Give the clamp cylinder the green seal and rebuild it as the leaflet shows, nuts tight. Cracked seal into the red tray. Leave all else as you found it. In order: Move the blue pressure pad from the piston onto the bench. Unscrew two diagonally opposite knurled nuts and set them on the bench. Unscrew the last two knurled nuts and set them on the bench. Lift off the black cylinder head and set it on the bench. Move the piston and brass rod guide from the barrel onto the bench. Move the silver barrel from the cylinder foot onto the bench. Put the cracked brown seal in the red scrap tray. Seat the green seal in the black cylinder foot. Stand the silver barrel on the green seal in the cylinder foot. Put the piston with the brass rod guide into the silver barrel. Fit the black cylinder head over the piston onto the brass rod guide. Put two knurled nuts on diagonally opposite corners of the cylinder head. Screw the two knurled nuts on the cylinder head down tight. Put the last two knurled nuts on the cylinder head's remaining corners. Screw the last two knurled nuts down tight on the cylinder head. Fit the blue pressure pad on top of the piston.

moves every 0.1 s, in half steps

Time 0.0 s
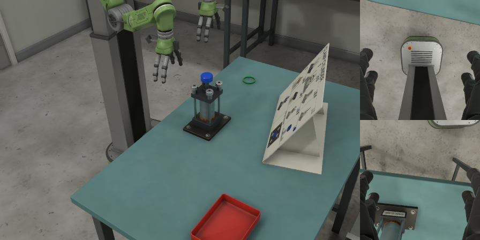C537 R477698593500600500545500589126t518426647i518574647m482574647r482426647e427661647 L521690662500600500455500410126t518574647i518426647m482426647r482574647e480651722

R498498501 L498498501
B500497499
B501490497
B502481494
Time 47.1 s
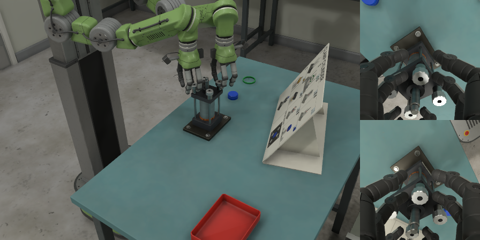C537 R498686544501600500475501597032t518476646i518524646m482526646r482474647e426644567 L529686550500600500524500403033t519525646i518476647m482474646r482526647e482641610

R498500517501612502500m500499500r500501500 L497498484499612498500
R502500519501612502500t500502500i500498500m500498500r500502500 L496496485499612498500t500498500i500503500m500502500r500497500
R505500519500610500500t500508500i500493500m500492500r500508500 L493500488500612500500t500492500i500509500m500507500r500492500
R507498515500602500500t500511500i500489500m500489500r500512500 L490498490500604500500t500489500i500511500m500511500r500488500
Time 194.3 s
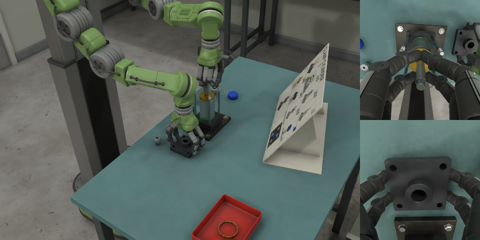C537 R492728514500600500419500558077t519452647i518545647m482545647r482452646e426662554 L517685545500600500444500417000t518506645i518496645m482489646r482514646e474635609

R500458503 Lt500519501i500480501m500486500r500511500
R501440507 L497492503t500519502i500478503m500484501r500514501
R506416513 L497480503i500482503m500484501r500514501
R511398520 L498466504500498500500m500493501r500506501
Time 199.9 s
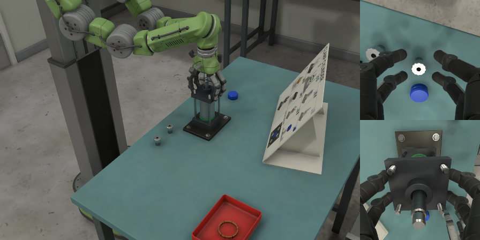C537 R513694547500600500419500559077t519451647i518545647m482545647r482452646e440649565 L519719602500600500537500593037t518526647i518474647m482473647r482527646e458667647

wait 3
R497498500t500513500i500479498m500478498r500523498
Rt500499500i500500501m500500501r500500501
Ri500501500m500501500r500499500
R496496498t500499500i500501500m500501500r500499500
R488490489t500499500i500501500m500501500r500499500
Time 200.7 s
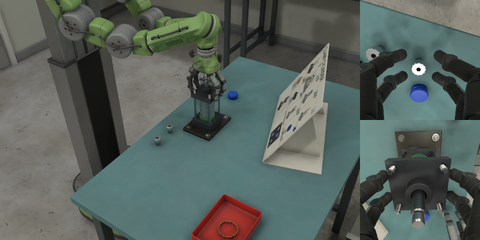C537 R513694547500600500419500559082t519449647i518548647m482548647r482449647e440649565 L519719602500600500537500593037t518526647i518474647m482473647r482527646e458667647

R480482475t500498500i500502500m500502500r500498500
R470476463t500492500i500510500m500510500r500492500
R464470455t500489500i500513500m500513500r500489500
R460470450t500492500r500492500
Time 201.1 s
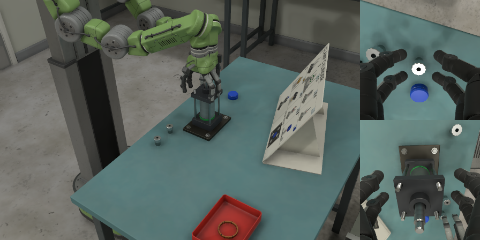C537 R506688538500600500419500559102t519440647i518558647m482558647r482440647e436648562 L519719602500600500537500593037t518526647i518474647m482473647r482527646e458667647

R458474451500496500500t500507499i500497499m500497499r500503499
R453498458501468502500t500518499i500490499m500490499r500511499
R448524467501438502500t500516500i500490500m500489500r500511500
R443546474500420500500t500507500i500489500m500488500r500512500
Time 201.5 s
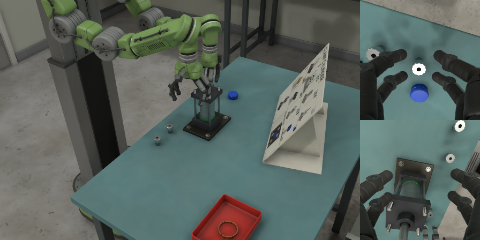C537 R498689530500600500408500539080t519454646i518551647m482551646r482449646e430648559 L519719602500600500537500593037t518526647i518474647m482473647r482527646e458667647

R443558477500410500500t500501500i500488500m500488500r500513500
R441562478500406500500t500501500i500488500m500488500r500512500
R441560478500406500500t500504500i500488500m500488500r500512500
R444560478500408500500t500507500i500488500m500488500r500512500
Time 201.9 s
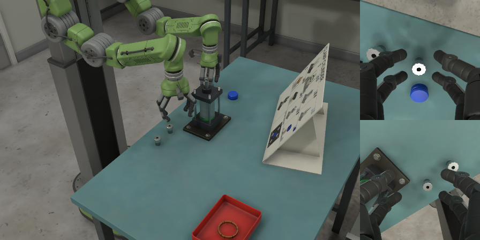C537 R484703525500600501407500464061t519458647i518535647m482535647r482465646e419654560 L519719602500600500537500593037t518526647i518474647m482473647r482527646e458667647

R444562478500408500500t500510500i500489500m500490500r500510500
R444560478499408498500t500512500i500495500m500495500r500505500
R445556480499412498500t500501500
R455544485500430500500t500507498i500487497m500486497r500513497
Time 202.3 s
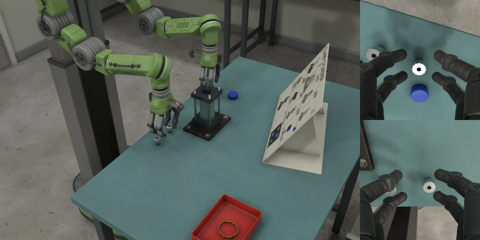C537 R473716520500600501447501415044t519467647i518528647m482528647r482472646e409659562 L519719602500600500537500593037t518526647i518474647m482473647r482527646e458667647

R468532489498450501500t500503500i500498500m500498500r500502500
R483516495497474500500t500504500
R494504499t500503500i500498500m500498500r500502500
R498498501500500500500t500502500i500502500m500503500r500498500
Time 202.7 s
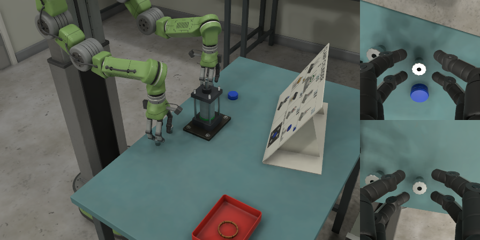C537 R470719519500600500463500407034t519473646i518523646m482523646r482477646e407660563 L519719602500600500537500593037t518526647i518474647m482473647r482527646e458667647

hold
R498500501500500500500 L498500501
R498512501 L500512500
R501524502t500502500i500498500m500498500r500502500 L500524500t500497500i500503500m500503500r500498500
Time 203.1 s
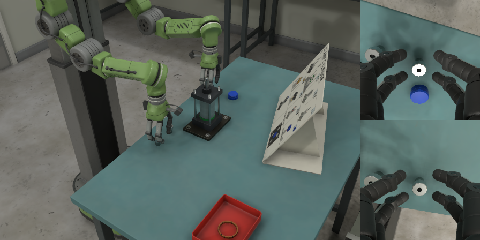C537 R470721519500600500463500407036t519474646i518526646m482526646r482474646e407660563 L519721601500600500537500593036t518526647i518474647m482473647r482527646e458667647

R501528502t500508500i500492500m500492500r500508500 L500530500t500491500i500509500m500508500r500492500
R500526500t500511500i500489500m500489500r500511500 L500528500t500488500i500512500m500512500r500488500
R498516501t500508500i500493500m500492500r500507500 L497516500t500495500i500505500m500510500r500489500
Rt500502499i500495499m500495499r500504499 Lt500495500i500506500m500502500r500499500
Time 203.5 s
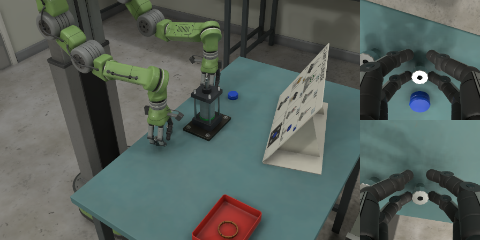C537 R470725519500600500463500407016t519484646i518516646m482519647r482480647e407662563 L520725601500600500537500593017t518516647i518483647m482481647r482520647e458669647

Rt500504498i500491496m500489496r500511496 L497502503t500497499i500504498m500505498r500495498
R498502501t500509495i500485493m500482492r500518492 Lt500493497i500511496m500512495r500488495
Ri500487494m500482492r500518492 L498500501t500490495i500516493m500519492r500481493
R498500501t500505498i500493497r500518493 Lt500491495i500514493m500521491r500480492
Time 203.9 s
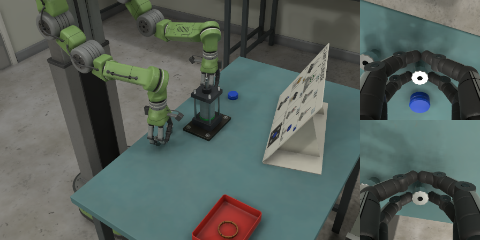C537 R470726519500600500462500407000t519491642i518504641m482518646r482482645e407662563 L519725601500600500537500593000t518508643i518495642m482482646r482519646e458669647

Lt500494497i500508496m500520492
hold
L498500501t500496498
R498500501 L500500503
hold
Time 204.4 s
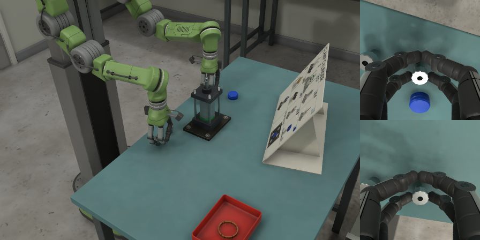C537 R470726519500600500462500407000t519491643i518504641m482518646r482482645e407662563 L519725601500600500537500593000t518508643i518496642m482482646r482519646e457669647

hold
hold
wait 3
R500490503 L498492501
R500480503 L498482501
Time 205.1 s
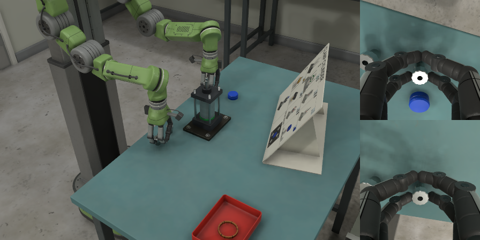C537 R471724519500600500462500407000t519491643i518504641m482518646r482482646e407662563 L519725602500600500537500593000t518508643i518496642m482482646r482519646e457669647

R504462502 L499466498
R509446505 L497452493
R525426508 L492432481
R538412513 L489418470
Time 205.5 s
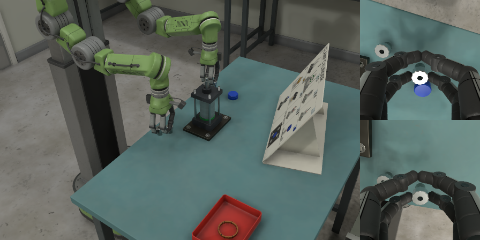C537 R474712520500600500462500407000t519491643i518504641m482518646r482482646e409658563 L519713599500600500537500593000t518508643i518496642m482482646r482519646e458666646

R548404515 L487410462
R552402517 L486406457
R552402517e531470491 L486404454e517434471
R556404519 L485404453
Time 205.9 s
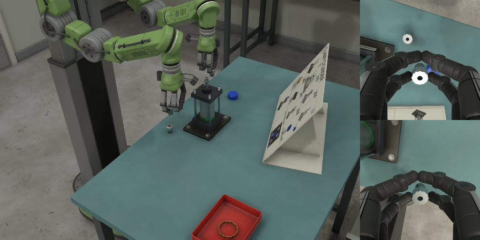C537 R486691524501600500462500407000t519491643i518504641m482518646r482482646e418649560 L516693589500600500537500593000t518508643i518496642m482482646r482519646e462656641

R567416523 L482412445500500500500
R577430525 L479426435
R591448530 L476442419
R598468532 L473462412
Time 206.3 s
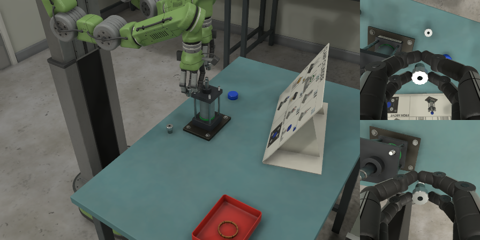C537 R504678529499600500463500407000t519491643i518504641m482518646r482482646e433638558 L512679574501600500537500593000t518508643i518496642m482482646r482519646e465644632

R595488532 L473484412
R585502529 L474500423
R555518520 L481514451
R522526511 L489522480
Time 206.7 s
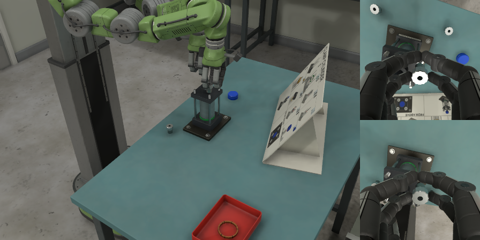C537 R519680534498600500462500407000t519491643i518504641m482518646r482482646e447632558 L508680560500600501537499593000t518508643i518496642m482482646r482519646e467643621

R502518506 L493516498
L494506502
R496500501
hold
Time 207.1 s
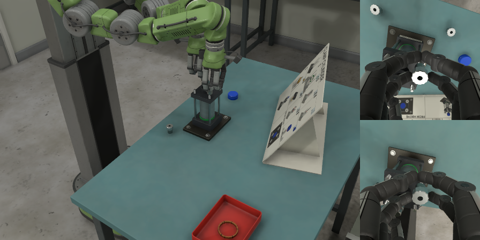C537 R519682534500600500462500407000t519491643i518504641m482518646r482482646e447633558 L507682560500600500537500593000t518508643i518496642m482482646r482519646e467645621

hold
hold
hold
hold
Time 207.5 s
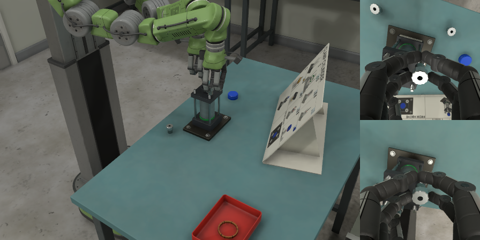C537 R520682534500600500462500407000t519491643i518504641m482518646r482482646e447634558 L507682560500600500537500593000t518508643i518496642m482482646r482519646e467645621

hold
hold
R494498502 L500498500
R493500501 L500500500
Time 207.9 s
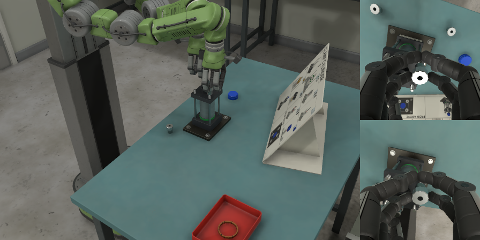C537 R519682534500600500463500407000t519491643i518504641m482518646r482482646e447634558 L507682560500600500537500593000t518508643i518496642m482482646r482519646e467645621

R494504502 L500504500
R497506503 L498508501e502498499
R497510503 L498508501e500498500
R497510503 L497510503e500500500
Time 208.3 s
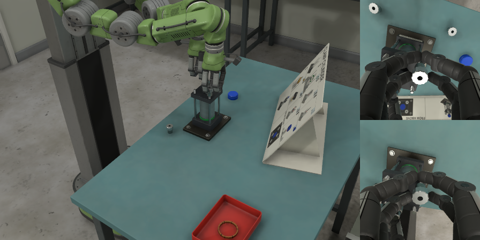C537 R519684534500600500462500407000t519491643i518504641m482518646r482482646e446634558 L508684560500600500537500593000t518508643i518496642m482482646r482519646e467645621

R496512501 L497512503e502504499
R497508500500508500500 L500508503500508500500e502500499
R495504494500548500500 L502504509500548500500
R494502489500590500500 L506502513500590500500
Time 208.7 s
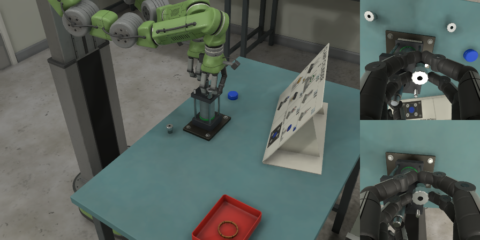C537 R518685533500600500442500419000t519491643i518504641m482518646r482482645e446636558 L508685561500600500558500582000t518508643i518496642m482482646r482519646e467645622

R488502489500608500500 L511502514500610500500
R487500490499610498500 L513502513500612500500
R484502493500612500500 L515502509502610499500
R482500497500612500500 L517502505502610499500
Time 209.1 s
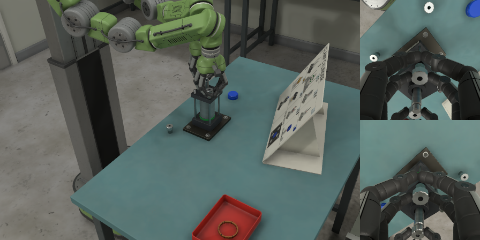C537 R516685531500600501401500487000t519491643i518504641m482519646r482482645e445640557 L511685562500600500599500513000t518508643i518496642m482482646r482518646e467641624

R482502499500612500500 L517502502500612500500
R483502504498610501500 L517502499500612500500
R483500508498610501500 L516500495502610499500
R486500508500602500500 L512500493502602499500
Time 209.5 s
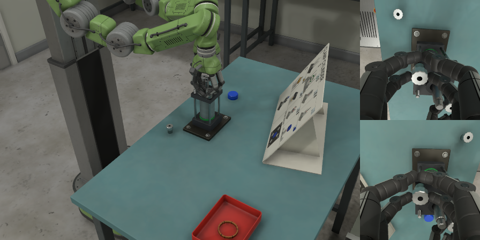C537 R513686532501600500416501555000t519491643i518504641m482519646r482482645e443644558 L514685562500600500583500445000t518508643i518496642m482482646r482518646e469637623

R491500508501566502500e498510501 L507502497499564498500e505478496
Re504504499 L503500500499524498500
R498500501 L501500502
hold
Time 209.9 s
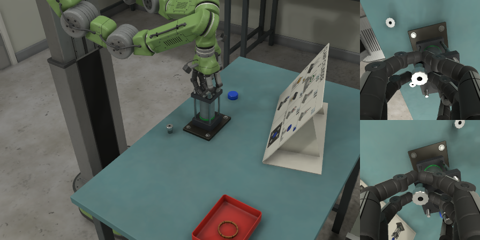C537 R512686533500600500436500577000t519491643i518504641m482519646r482482645e442646558 L515685561500600500563500423000t518508643i518496642m482482646r482518646e469634623

hold
L500500503500496500500
R500500500500490500500t500499500i500500501m500485495r500514495 L500500503500488500500t500498499i500503498m500517493r500484494
R505500496500454500500t500492502i500510503m500495498r500504498 L494500505500452500500t500507502i500492502m500506498r500494498
R509500492500414500500t500486504i500518505m500504501r500495501 L489500509500414500500t500515503i500482504m500496500r500504500
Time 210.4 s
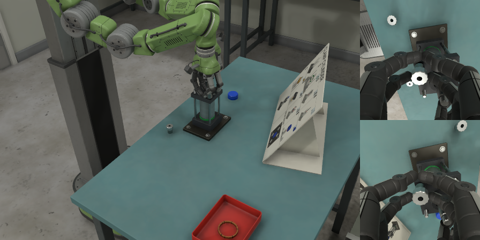C537 R512686532500600500426500567001t519489643i518506642m482519646r482482645e443645558 L514685561500600500574500433000t518509643i518494642m482481646r482518646e469635623

R512500493499394498500t500486503i500519504m500506501r500493501 L485502510502394499500t500516503i500481504m500494500r500507500
R515500496499390498500m500506501r500493502 L482500507502388499500m500494500r500507501
R514498502500388500500r500496501 L481500502500388500500i500494501
R514496504500388500500m500501500r500499500 L482498499500388500500r500501501
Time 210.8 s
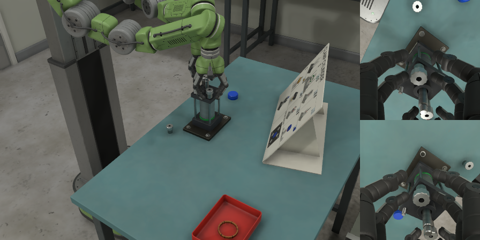C537 R516686531499600500400499493033t519475646i518524646m482525647r482475647e445641557 L512686563500600500600500507033t518525646i518476646m482475646r482525647e467640624

R513496507499390498500 L482498497500388500500m500500501
R513496510500388497500t500502501i500498501m500497500r500504500 L482498494500388500500t500498500i500502500m500502500r500497499
R508498514502388499500t500508500i500492500m500492500r500509500 L484500490500390500500t500492500i500507500m500508500r500491499
R506498513500398500500t500512500i500489500m500488500r500511500 L488498489500398500500t500489501i500511501m500512500r500489500e506512485
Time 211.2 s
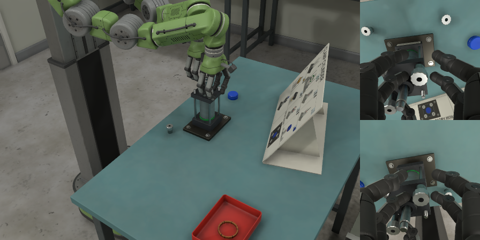C537 R519686533500600500438500422029t519478647i518523647m482523647r482478647e447636558 L508686561500600500563499578028t518522646i518478646m482477647r482522646e466645622

R502500509499438498500t500505499i500492498m500492498r500508498 L494498492500436500500t500496499i500507498m500508498r500492498e505504491
R500500503499486498500t500508496i500486494m500484493r500516493 L497498500498486501500t500492496i500515494m500517494r500484494e505498496
R493500495500544500500t500513493i500479489m500474487r500526487 L502500509500544500500t500486492i500522488m500526487r500474487
R490498490500588500500t500514493i500480490m500472487r500528486 L506498513500588500500t500486493i500520490m500528486r500472486
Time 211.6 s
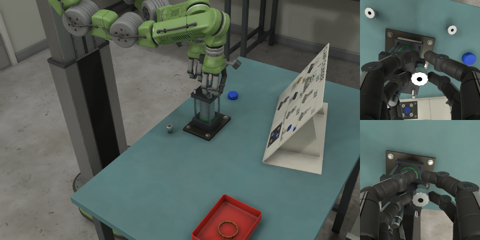C537 R519686534500600500449500414000t519491643i518505641m482519646r482482646e447636558 L508686560500600501551500586000t518509643i518495641m482481646r482518646e466645622

R486498488500608500500t500508496i500488494 L510498512500608500500t500492496i500511494
R482496491500612500500i500491496 L512498511500612500500i500509496m500527487r500473487
R482496497500610500500 L513496507499610498500
R482498499499610498500m500473487 L515498506499610498500
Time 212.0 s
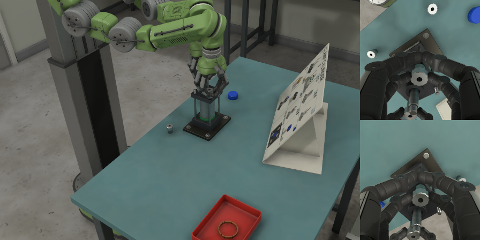C537 R516686531500600500403500477000t519492642i518503640m482519646r482483646e445640557 L511686562500600500597500523000t518508642i518497640m482482646r482518646e467641624

R481498502500610500500 L515498503500610500500
R482498507500610500500 L514496499500610500500t500494497
R485498510500610500500t500503499i500496499m500479491r500521491 L513496494500610500500t500497499i500503498m500521491r500479491
R486496511500596500500t500494503i500508504m500492498r500507498 L511498494499596498500t500506503i500491504m500508498r500493498
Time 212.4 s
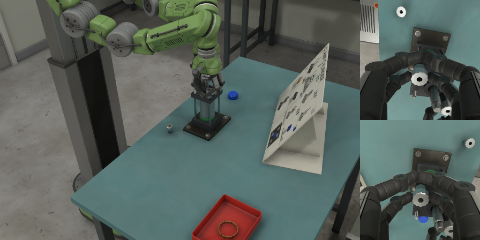C537 R513686532501600500411501546000t519492642i518503640m482519646r482483646e442645558 L514686562499600500589501454000t518508642i518497640m482482646r482518646e469637623

R497496505501520502500t500484504i500521506m500505500r500494500e500506500 L503498500499520498500t500516504i500479506m500495500r500506500e502488499
R507498497501438502500i500521505m500506500r500492500 L491498508499438498500t500515504i500480506m500494500r500508501
R513498494500396500500t500490502i500514503m500507500r500493500 L485498510500396500500m500494500r500508501
R515498496500388500500m500504501 L482498507500388500500i500494501r500504501
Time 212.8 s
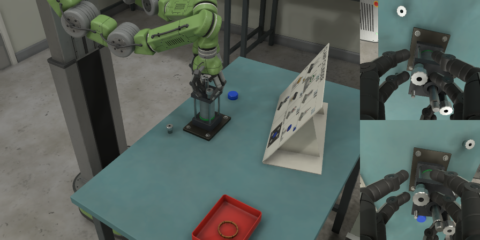C537 R514686531500600500406500534030t519476646i518523646m482524646r482476646e443643557 L513686562500600500594500466031t518524647i518477647m482476646r482524647e468637624

R514498502500388500500m500501500r500499500 L480500503500388500500m500499500r500501500
R514498504499388498500 L480500501500388500500
R512498506499388498500m500499500 L482498497500388500500
R512498508500390500500t500503500i500497500m500498500r500502500 L484498493500390500500t500496500i500503500m500503500r500497500
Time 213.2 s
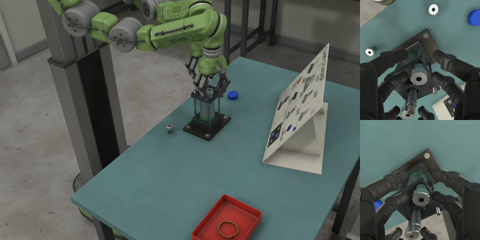C537 R517686532500600500412500453033t519475647i518525647m482525646r482474646e446639557 L510686562501600500589499546034t518525647i518475647m482474647r482525647e466642624

R510498512502390499500t500509500i500491500m500492500r500508500 L486500488500388500500t500491500i500509500m500508500r500491500
R507498515502396499500t500511500i500489500m500488500r500511500 L488500489500396500500t500494500i500511500m500512500r500488500
R502498509500436500500t500505500i500495500r500510500 L492498493498438501500t500494500i500505500m500505500r500495500
R498498504499488498500m500498500r500501500 L496498501498488501500t500498499i500502499m500501499
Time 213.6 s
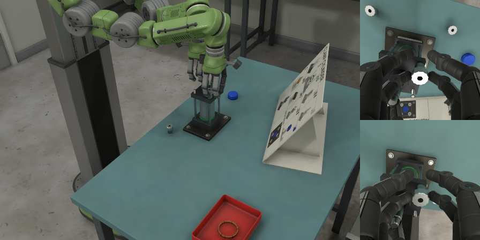C537 R519686534499600500461500408014t519485647i518516647m482519648r482480647e447635558 L508686560500600500540500592017t518517647i518484647m482481647r482520648e467646621

R492498496499546498500t500504498i500493497m500492496r500508497 L502500509500544500500t500494498i500507497m500508497r500490496
R488500492500588500500t500512494i500483492m500481491r500518492 L506500513500586500500t500489495i500517493m500519493r500480492
R486500488500608500500t500518491i500475487m500471486r500527487 L508498514500608500500t500483492i500524488m500529487r500471486
R484498493500610500500t500514493i500480489m500471486r500528486 L510498512500610500500t500486493i500520489m500530485r500470485
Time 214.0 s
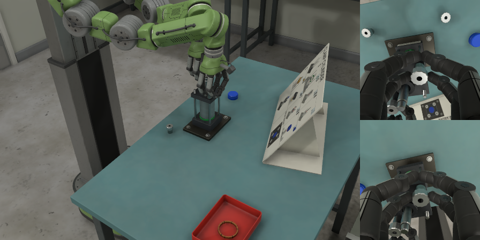C537 R518686532500600500420500440000t519493643i518504642m482519646r482482646e446638557 L509686561500600500580500560000t518507643i518496642m482481647r482518646e467644623

R482496497500610500500t500510495i500485492 L512498508500610500500i500515492
R482496499500610500500r500527487 L513498507500612500500t500490495m500529486
R481496502500610500500 L514498504499612498500
R482496507500612500500 L516498500499610498500i500514492r500471486
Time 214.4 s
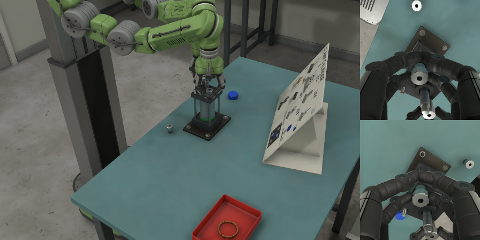C537 R514686531500600500401500517000t519493643i518504641m482519646r482482646e443643557 L512686562500600500598500482000t518507643i518496642m482482646r482517646e468640624

R483496511500612500500t500505498i500492497m500478491r500521492 L516498497502610499500t500495497i500508496m500522490r500478490
R486496511500596500500t500495502i500505502m500490497r500509498 L513496497500596497500t500504502i500496502m500510497r500490497
R498496504498518501500t500483504i500519505m500505500r500495501e500506500 L503498503499520498500t500516504i500481505m500496500r500505500e502482499
R509498498500436503500t500483503i500520504m500507500r500493500 L493498511499436498500t500517503i500480504m500493500r500508500
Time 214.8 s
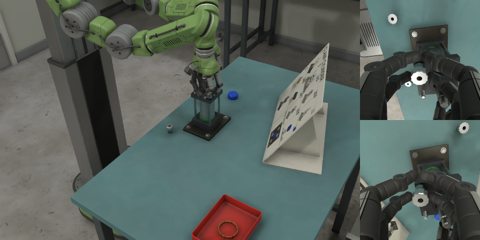C537 R512686532501600500425501566007t519487645i518510644m482520647r482481647e442646558 L514686561500600500575500434006t518513645i518491644m482480647r482519647e469635623

R515498496501396502500m500507500r500492500 L486498511500396500500i500484503m500493500r500508500
R515498496500388500500i500507501m500504500r500495500 L482498507500388500500m500496500r500505500
R514498499499388498500m500501500r500499500 L481500502500388500500m500499500r500501500
R512498503500388500500m500499500 L480500498500388500500i500499500
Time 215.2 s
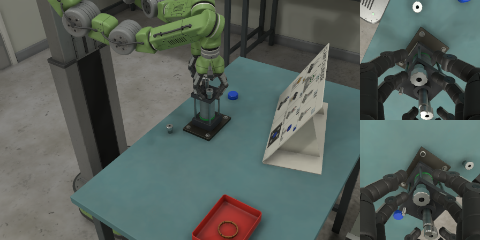C537 R516686531500600500400500493033t519475646i518525647m482526647r482474647e445641557 L512686563500600500600500506034t518525646i518475647m482474646r482526647e467640624

R512496506502388499500 L481498495500388500500
R512498511502388499500t500502500i500497500m500497500r500503500 L484498493500388500500t500498500i500503500m500502500r500497500
R510498512499390498500t500508500i500491500m500492500r500508500 L487498490500388500500t500492500i500509500m500508500r500492500
R507498512499398498500t500509500m500491500r500509500 L488498489500396500500t500489500i500511500m500512500r500488500
